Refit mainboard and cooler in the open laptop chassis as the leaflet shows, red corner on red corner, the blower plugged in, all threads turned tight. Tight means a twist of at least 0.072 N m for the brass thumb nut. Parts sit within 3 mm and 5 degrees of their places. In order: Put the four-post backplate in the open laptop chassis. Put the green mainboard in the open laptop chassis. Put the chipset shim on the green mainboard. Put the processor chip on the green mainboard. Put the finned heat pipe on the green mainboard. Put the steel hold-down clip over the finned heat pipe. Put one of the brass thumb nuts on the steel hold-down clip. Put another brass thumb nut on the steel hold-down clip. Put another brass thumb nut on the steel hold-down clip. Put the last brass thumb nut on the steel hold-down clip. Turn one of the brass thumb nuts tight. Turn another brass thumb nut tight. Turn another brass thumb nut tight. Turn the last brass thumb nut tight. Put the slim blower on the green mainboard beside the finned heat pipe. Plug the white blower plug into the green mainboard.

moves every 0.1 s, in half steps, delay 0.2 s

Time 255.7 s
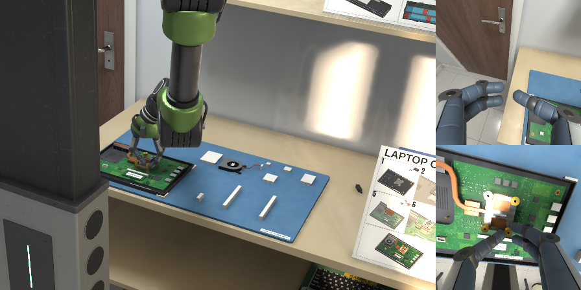C529 R464740658506600500600494497009t500486645i512512646m488513646e490666573 L398678693516568571597502476012t500515629i512486630m488486631e396669580

R502500495498356501500
R502502495498356501500
R502500495498386501500
R500500496498430501500
hold
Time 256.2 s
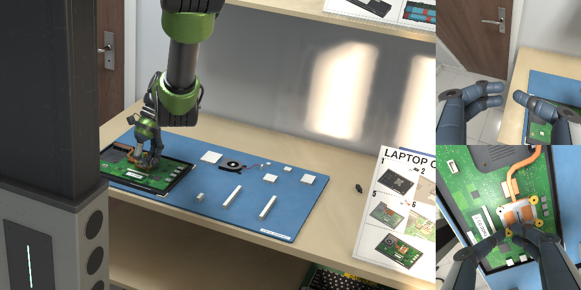C529 R465741658502600505552494585009t500487645i512512646m488513646e486660588 L398678693516568571597502476012t500515629i512486630m488486631e396669580

Rt500499500
Ri500501500
Rm500501500
R501498497502502499500t500504500i500496500m500496500
R501500497501506497500
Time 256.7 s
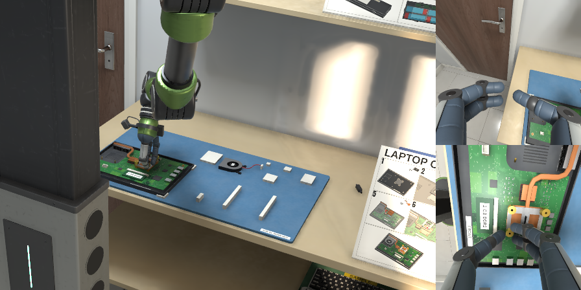C529 R464741657500600505523495597009t500486645i512512646m488513646e485658591 L398678693516568571597502476012t500515629i512486630m488486631e396669580

R500500496501510497500
R500500496499512498500t500499500i500496500m500495500
R498500496500522500500t500501500i500499500m500499500
R499500498500556500500t500504499i500497499m500497499
R499500498502596499500t500507497i500496498m500496498
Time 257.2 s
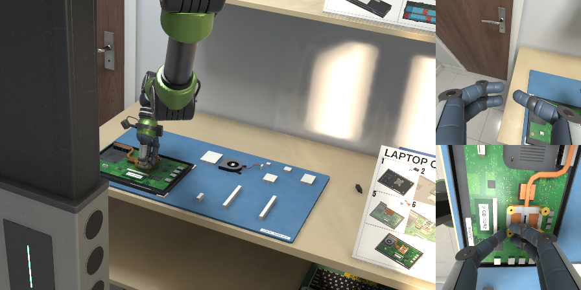C529 R464741657502600505529495596004t500488645i512509647m488509647e485658591 L398678693516568571597502476012t500515629i512486630m488486631e396669580

R498500501503624501500
R498500501503636501500m500495498
R499500503501640502500t500506498
R501500502501640502500i500496499
R502500504501640502500
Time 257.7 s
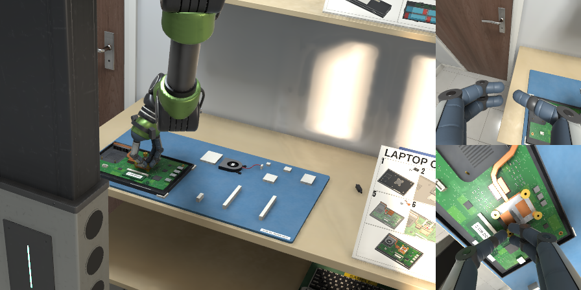C529 R464741657506600503586493551001t500490644i512508646m488508646e488662584 L398678693516568571597502476012t500515629i512486630m488486631e396669580

R502500504503640501500
R504500503503640501500
R504500503504638500500
R505500502504632500500
R504500500504624500500
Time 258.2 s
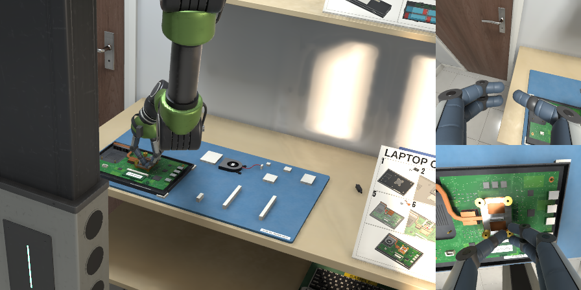C529 R464741658506600496588493454001t500489645i512508646m488507646e490667570 L397678693516568571597502476012t500515629i512486630m488486631e396669580

R504500500504590500500
R503500501503552501500
R502500499
hold
hold
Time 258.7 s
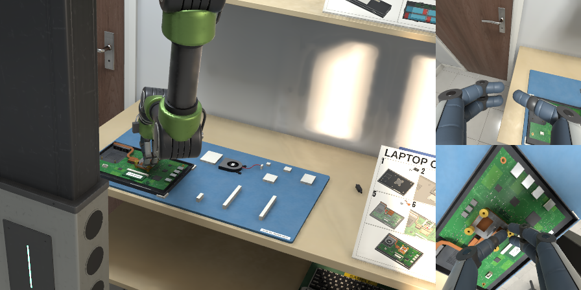C529 R464741659502600495538495408001t500490645i512508646m488508646e490668563 L398678693516568571597502476012t500515629i512486630m488486631e396669580

hold
R503500496t500503499i500497499m500498499
R502500495499492498500t500501500i500499500m500499500
R502498495499460498500t500499500i500501500m500501500
R502498495499424498500t500498500i500503500m500503500
R502496495500392500500t500498500i500504500m500504500
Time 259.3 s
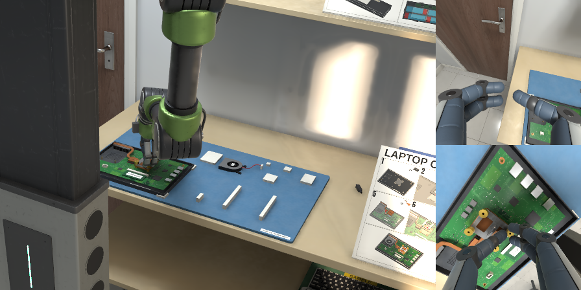C529 R464741659503600495540495408002t500489645i512508647m488508646e490668563 L398678693516568571597502476012t500515629i512486630m488486631e396669580

R500496496501372502500i500503500
R498494496499360503500t500500499
R498496496499356503500t500500499
R498496496499356503500
R498496496499356503500t500501499
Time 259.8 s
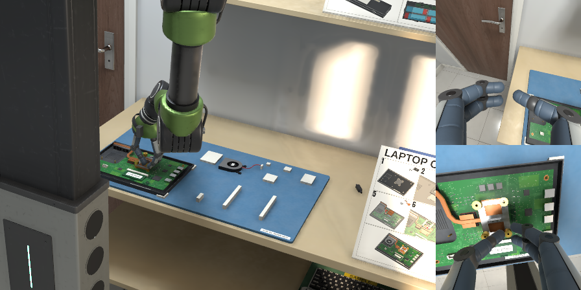C529 R464741658506600498594493467009t500485645i512512647m488512646e490667568 L398678693516568571597502476012t500515629i512486630m488486631e396669580

R500498496498356501500
R500498496498356501500
R502500495498356501500
R502500495498358501500
R502502495497386499500
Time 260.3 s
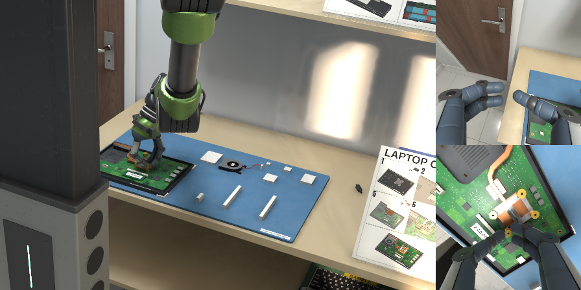C529 R464741658505600504576493565009t500486644i512512647m488512646e488662583 L398678693516568571597502476012t500515629i512486630m488486631e396669580

R500500496497432499500
hold
R501498497500492500500t500500501i500501500m500501500
hold
hold
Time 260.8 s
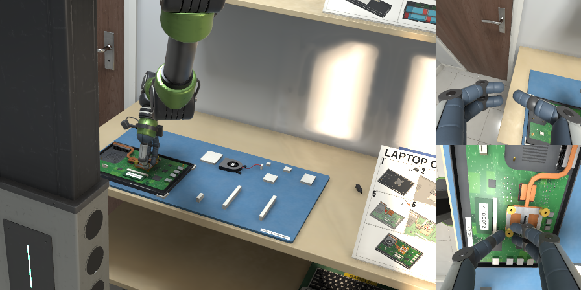C529 R464741657502600505524495597009t500486644i512512647m488512646e484658591 L397678693516568571597502476012t500515629i512486630m488486631e396669580

R501500497500504500500t500503500i500495500m500496500
R500500496500508500500t500504500
R500500496500510500500t500504500i500495500m500496500
R500500496501518502500t500499500i500494499m500495500
R499500498501552502500t500502499i500497499m500498499
R497500499500588500500t500505498i500496498m500496498
